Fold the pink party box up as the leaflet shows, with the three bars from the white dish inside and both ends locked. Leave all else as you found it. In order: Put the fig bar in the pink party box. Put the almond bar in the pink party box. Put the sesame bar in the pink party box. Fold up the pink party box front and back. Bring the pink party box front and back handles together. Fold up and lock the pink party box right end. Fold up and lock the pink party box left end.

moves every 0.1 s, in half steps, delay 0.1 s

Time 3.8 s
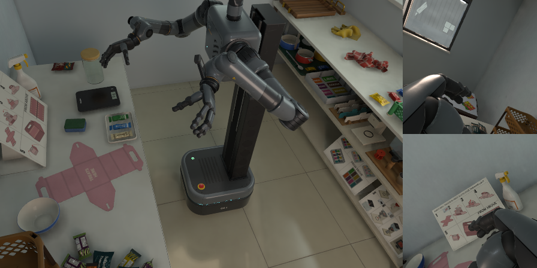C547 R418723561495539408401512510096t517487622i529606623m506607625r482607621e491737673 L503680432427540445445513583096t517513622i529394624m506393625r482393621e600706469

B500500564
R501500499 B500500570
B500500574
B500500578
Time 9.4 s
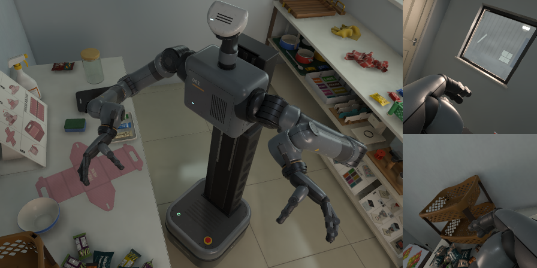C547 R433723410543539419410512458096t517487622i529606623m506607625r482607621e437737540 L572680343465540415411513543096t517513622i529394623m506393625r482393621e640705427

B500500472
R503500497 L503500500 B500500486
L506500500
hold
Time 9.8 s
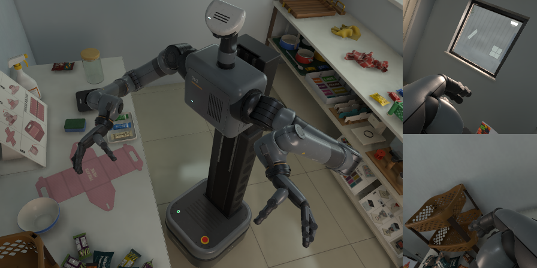C547 R427723419537539416407512465096t517487622i529606623m506607625r482607621e441737549 L560679341459540418414513549096t517513622i529394623m506393625r482393621e633705418

hold
hold
hold
hold
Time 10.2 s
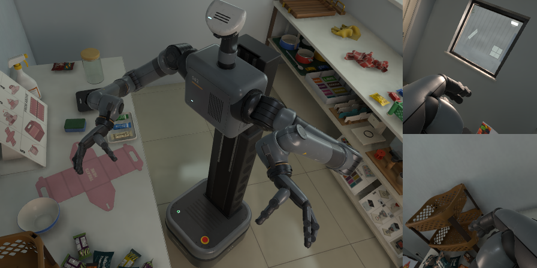C547 R427723418537539416407512465096t517487622i529606623m506607625r482607621e441737549 L561680341459540418414513549096t517513622i529394623m506393625r482393621e633706419

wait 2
R501500501
R504498502497498497500
R508496506496496496500
R514492509495496491500
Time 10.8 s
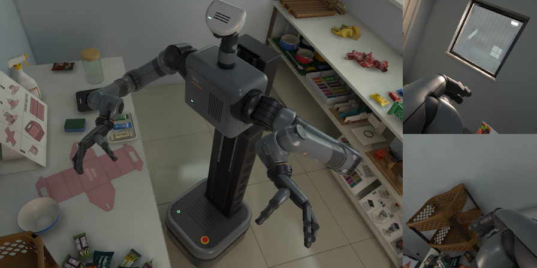C547 R428723418538539416407512464096t517487622i529606623m506607625r482607621e441737549 L561680341459540418414513549096t517513622i529394623m506393625r482393621e633706419

R518490510492494488500
R521486513489492486500
R522482518488492484500
R523476522485492481500e511498529
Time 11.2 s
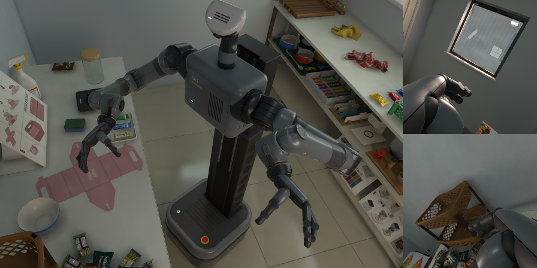C547 R432720420544531415410517460096t517487622i529606623m506607625r482607621e443738552 L561680341459540418414513549096t517513622i529394623m506393625r482393621e633706419

R522472526482492478500e512496533
R519466529479492475500e516498534
R516460532477492472500e522498535
R510454537474496470500e523496539
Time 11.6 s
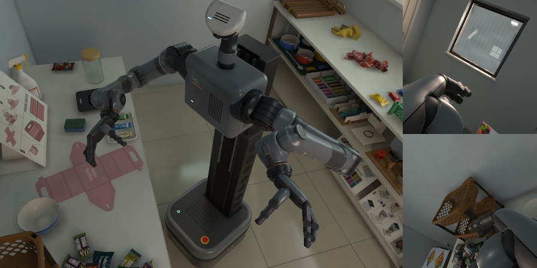C547 R436715425551515415415524453096t517487622i529606623m506607625r482607621e446738559 L561680341459540418414513549096t517513622i529394623m506393625r482393621e633706419

R502450542473498465500e526496542
R492448546471502464500e527494540
R479448550471506461500e529492542
R469450554471508458500e530490543
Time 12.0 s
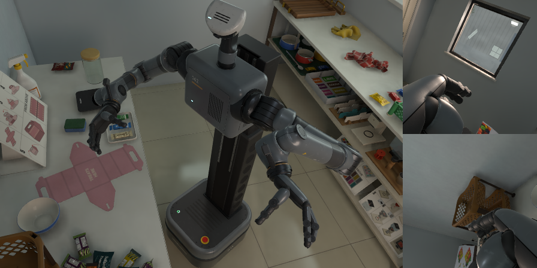C547 R437702435552483417424534445096t517487622i529606623m506607625r482607621e451736568 L561680341459540418414513549096t517513622i529394623m506393625r482393621e633706419

R455456557473512457500e533488543
R442464561474518455500e533486543
R429474565476524451500e536484543
R420488567479528448500e534480542
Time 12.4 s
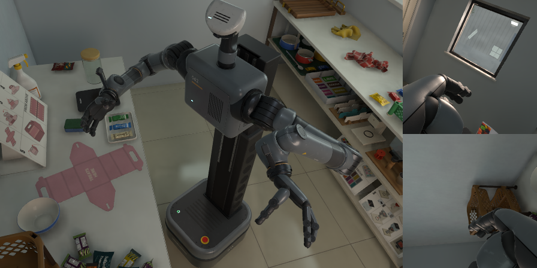C547 R427692447534453419431546444096t517487622i529606623m506607625r482607621e457733577 L561680341459540418414513549096t517513622i529394623m506393625r482393621e633706419

R413508568484530446500e534476542
R410528571489532445500e533472540
R409546575492534439500e533470538
R396566579480534412500
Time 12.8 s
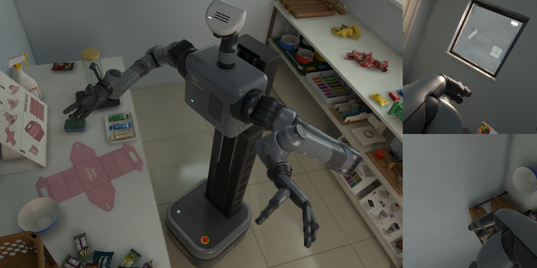C547 R407692462495437422442565451096t517487622i529606623m506607625r482607621e464727587 L561680341459540418414513549096t517513622i529394623m506393625r482393621e633705419

R385586585458538383500
R390608588444542368500
R411630590440546367500
R438642589440550370500
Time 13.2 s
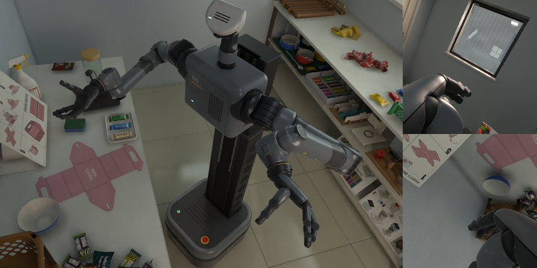C547 R382710481431451447488580441096t517487622i529606623m506607625r482607621e469725591 L561680341459540418414513549096t517513622i529394623m506393625r482393621e633706419

R468646585443554375500
R489638587452556386500
R496614609473554407500e521490513
R499588627491546426500e525486518
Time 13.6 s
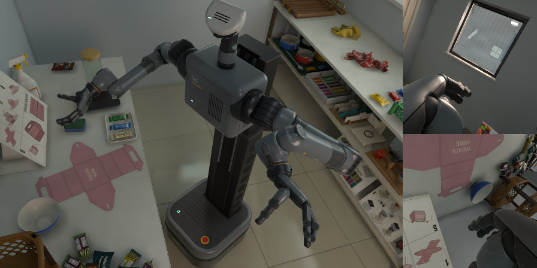C547 R372744502403520489519542411096t517487622i529606623m506607625r482607621e474726592 L561680341459540418414513549096t517513622i529394623m506393625r482393621e633706419

R514570625497538436500e528486518
R531558614497534439500e528488515
R544544599494530442500e527486513
R553534585493524446500e527486513
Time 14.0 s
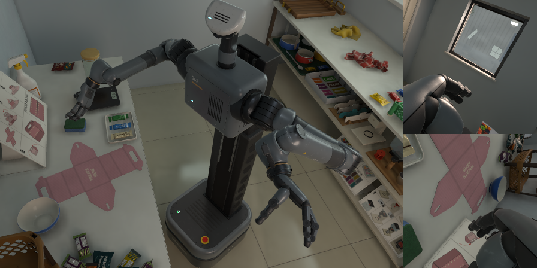C547 R376762529426565514509530405096t517487622i529606623m506607625r482607621e480723596 L561679341459540418414513549096t517513622i529394623m506393625r482393621e633706419

R557522572491518450500e524484513
R559510560489514453500e522486512
R560500548488512456500
R557494537488508461500
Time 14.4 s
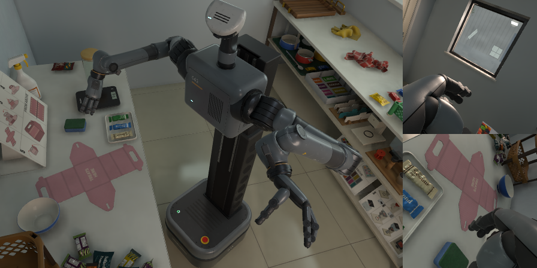C547 R390768545458589517504520402096t517487622i529606623m506607625r482607621e486720598 L561680341459540418414513549096t517513622i529394623m506393625r482393621e633706419

R553486530488506467500
R549482525488504470500
R545480521489502474500e513484507
R538482517491500479500e510484507
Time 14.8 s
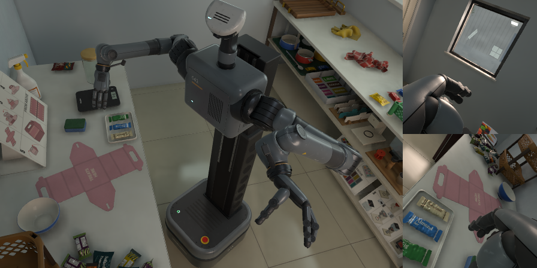C547 R403766551483598509503510401096t517487622i529606623m506607625r482607621e490718600 L561680341459540418414513549096t517513622i529394623m506393625r482393621e633706419

R531482512491498481500e508488506
R525482509492500486500e507492504
R520486506493500490500
R515490505495500491500
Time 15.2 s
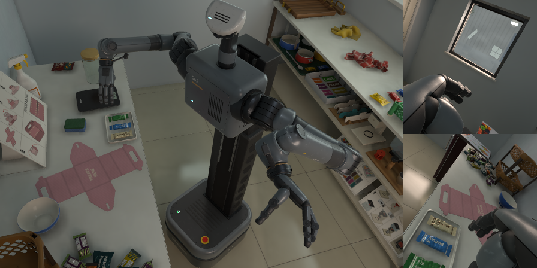C547 R410762554496600503504503400096t517487622i529606623m506607625r482607621e493715601 L561680341459540418414513549096t517513622i529394623m506393625r482393621e633706419

R508494503
hold
R500500500
hold
hold
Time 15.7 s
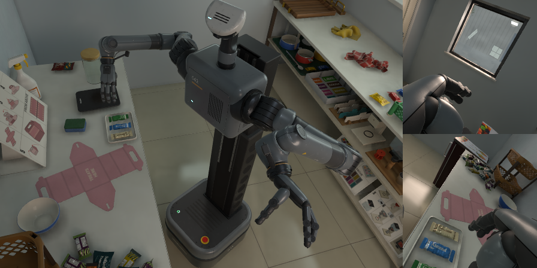C547 R413760555500600500505500400096t517487622i529606623m506607625r482607621e493715601 L561680341459540418414513549096t517513622i529394623m506393625r482393621e633706419

L500502500
L494508500503502503500
L484518498506506506500
L475534496510512513500
L463550499514516520500e498518510
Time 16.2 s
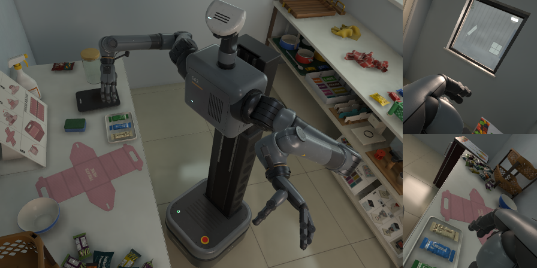C547 R413760555500600500505500400096t517487622i529606623m506607625r482607621e493715601 L559682341455541421415509552096t517513622i529394623m506393625r482393621e633706419

L450562503519520526500e497520508
L437574510523524533500e495526510
L426582518529526542500e493536513
L414586529534528550500e488540514
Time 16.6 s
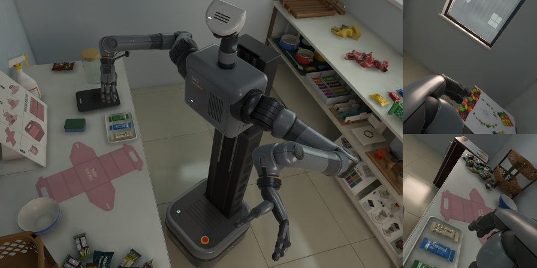C547 R413760555500600500505500400096t517487622i529606623m506607625r482607621e493715601 L546697343435540435425482564096t517513622i529394623m506393625r482393621e632711421

L403584543542528559500e488544514
L397580557549526569500e485548519
L392568569557524578500e482552522
L390554579566520584500e481554524
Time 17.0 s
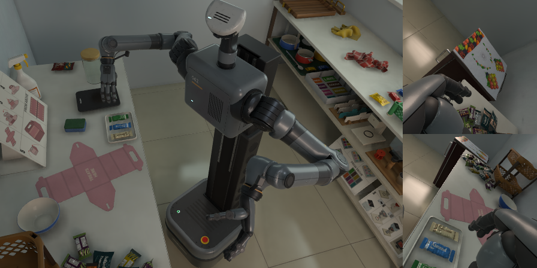C547 R413760554500600500505500400096t517487622i529606623m506607625r482607621e493715601 L527712352413524457452440564096t517513622i529394623m506393625r482393621e629720423

L393534585574516590500e474556525
L399518585584510594500e471556528
L407502580592506594500e467556529
L419492569602502593500e462554530
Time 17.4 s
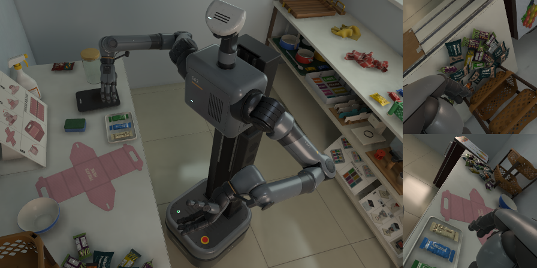C547 R413760554500600500505500400096t517487622i529606623m506607625r482607621e493715601 L502718372408476468521403513096t517513622i529394623m506393625r482393621e624732428

L431490558611498591500e458554531
L439496546618494587500e455552534
L445504535622492580500e452550534
L447518531625494571500e450546534
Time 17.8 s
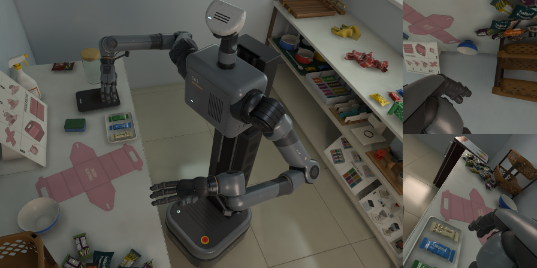C547 R413760554500600500505500400096t517487622i529606623m506607625r482607621e493715601 L490716381430460441570444455096t517513622i529394623m506393625r482393621e615744435

L445536535626494563500e447542534
L442552544624494553500e447538537
L439564555623496543500e447532537
L436572572619498533500e450528534
